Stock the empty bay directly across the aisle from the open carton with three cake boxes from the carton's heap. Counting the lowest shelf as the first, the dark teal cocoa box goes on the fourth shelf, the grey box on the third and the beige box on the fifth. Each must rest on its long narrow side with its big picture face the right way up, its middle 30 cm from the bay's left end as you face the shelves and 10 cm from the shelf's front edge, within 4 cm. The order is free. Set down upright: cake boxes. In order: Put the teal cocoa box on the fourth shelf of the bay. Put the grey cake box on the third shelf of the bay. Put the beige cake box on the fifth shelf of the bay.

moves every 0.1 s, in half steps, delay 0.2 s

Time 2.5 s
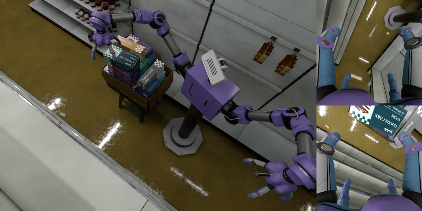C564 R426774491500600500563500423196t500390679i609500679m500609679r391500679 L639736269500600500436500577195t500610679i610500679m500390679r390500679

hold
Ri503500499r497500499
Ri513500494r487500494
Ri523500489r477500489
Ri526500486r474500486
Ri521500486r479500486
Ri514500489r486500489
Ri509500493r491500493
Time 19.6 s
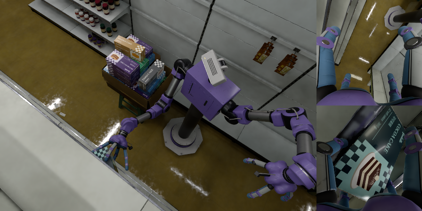C564 R438822305460499408500400501154t500411680i624500674m500585679r371500671 L639736269500600500436500577195t500610679i610500679m500390679r390500679

Ri509500493r495500496
Rt500501500i506500495r495500496
hold
Rr496500496
hold
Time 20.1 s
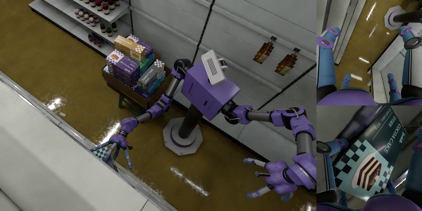C564 R438822305460499408500400501156t500412679i645500658m500588679r358500661 L639736269500600500436500577195t500610679i610500679m500390679r390500679

hold
R509502518
R519502538
R526500552496496499500
R528496554492490498500
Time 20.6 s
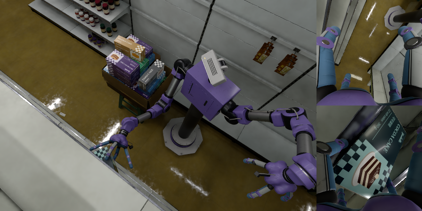C564 R439822308460499408500400501157t500412679i646500658m500588679r354500658 L639736269500600500436500577195t500610679i610500679m500390679r390500679

R521490547489482496500
R513482537485478495500
R504476531483476495500
R498472530481476492500
R492466533480478490500
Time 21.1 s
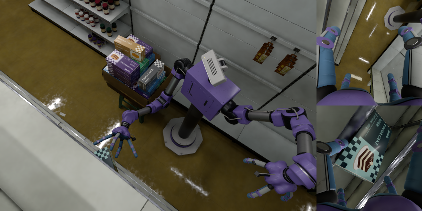C564 R446819320472491404496401510157t500412679i646500658m500588679r354500657 L639736269500600500436500577195t500610679i610500679m500390679r390500679

R487466534482480488500
R487478516493490484500
R489496496504500478500
R492504490509502473500
R489502496512502472500
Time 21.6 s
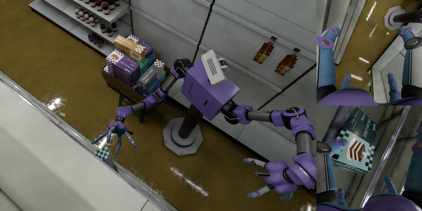C564 R443812326484483403481404520156t500412679i646500658m500588679r354500657 L639736269500600500436500577195t500610679i610500679m500390679r390500679

R487502502514502470500
R489500504512500472500
R480498498508500479500
R467500490507500487500
R460502484
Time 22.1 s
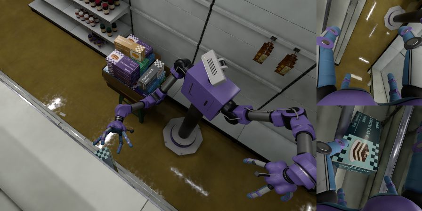C564 R441813325481496402459410512156t500412679i646500658m500588679r354500657 L639736269500600500436500577195t500610679i610500679m500390679r390500679

R460500484502502498500
R456500485502504500500
R452500486500508500500
R449500488500510500500
R452500486500512500500
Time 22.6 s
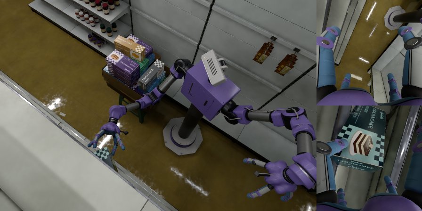C564 R429813321480500402453412509157t500412679i646500658m500588679r354500657 L639736269500600500436500577195t500610679i610500679m500390679r390500679

R452500483500512500500
R453500479500512500500
R453500479500512500500
R456500477500512500500
R458500475500512500500
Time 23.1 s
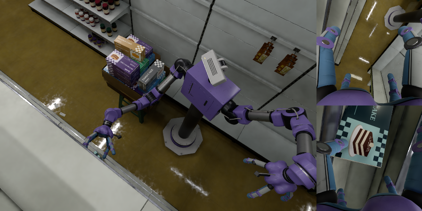C564 R417813318471500404454412513157t500412679i646500658m500588679r354500657 L639736269500600500436500577195t500610679i610500679m500390679r390500679

R462500474500510500500
R468500477500510500500
R473500481500510502500
R479500482
R485502485500506500500t500501500
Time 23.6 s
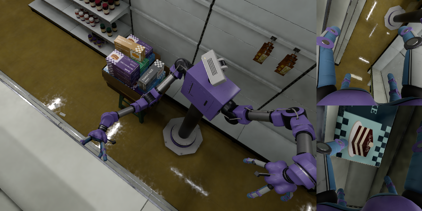C564 R405813311462501407455412518157t500412679i646500658m500588679r354500657 L639736269500600500436500577195t500610679i610500679m500390679r390500679

R491500492
hold
hold
hold
R512500523t500494500m500506500 L497522504508498510500t500494500i494500500m500506500r506500500
R525502548500498500500t500488500m500510500 L497544507517496520500t500491501i496500501m500504501r504500501
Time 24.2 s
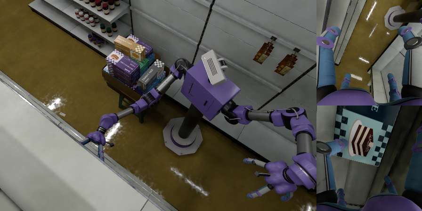C564 R402813308459500409456412519156t500412679i646500658m500588679r354500657 L639736269500600500436500577195t500610679i610500679m500390679r390500679

R536504568507496503500t500490500 L500564508521496527500t500488503i482500505m500518505r518500505
R536504578515492505500t500496500 L498572512525494529500t500498500i496500500m500504500r504500500
R527508572523484509500 L493572513527494528500t500501499
R513510560529480510500 L490568510526496523500t500502498i504500497m500496497r496500497
R503510556531478510500 L484566509524498521500t500499499i500500498m500500498r500500498
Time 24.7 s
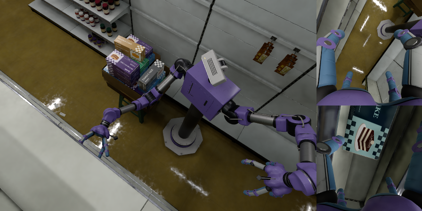C564 R408814319461503408457411515176t500402679i646500658m500597679r354500657 L638746271485598512436481574179t500599681i599500682m500401682r401500682

R503504558531476510500 L478562510521500516500t500497500i499500500m500501500r501500500
R503502560529474510500 L471558511518502514500t500487502i482500503m500518503r518500503
R500502561527474507500 L467554510516504511500t500497501i496500501m500504501r504500501
R501496555523478507500 L468546506513504509500t500491501i486500502m500514502r514500502
R505494550517482505500 L469536504507502505500t500505499i508500498m500492498r492500498
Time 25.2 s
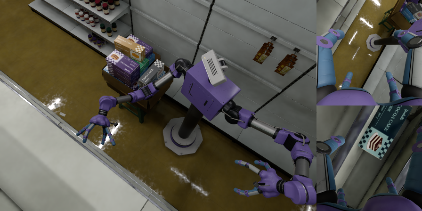C564 R412817338478527406466408482176t500402679i646500658m500598679r354500657 L632765275464587533441451565173t500596680i596500680m500404680r404500680

R503494549513484505500 L469534504505502505500
R503494549513484505500 L469534504506502503500
R503492547513484507500 L469536502506502503500t500502499
R507492560513482507500 L461544501
R510490575513478507500 L449554492
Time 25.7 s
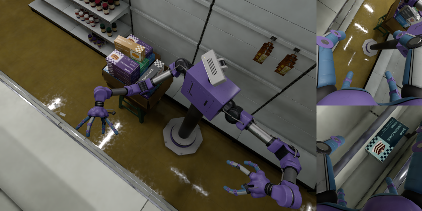C564 R413817351492541409476410462176t500402679i646500658m500598679r354500657 L623776276460582541446443562174t500597680i597500679m500403679r403500679

R512488584513476509500 L445564489
R515490599514474511500 L445572489
R521492612516472513500 L443580489
R525496621515472517500 L443586491
R531504624515472519500 L449590492502500502500
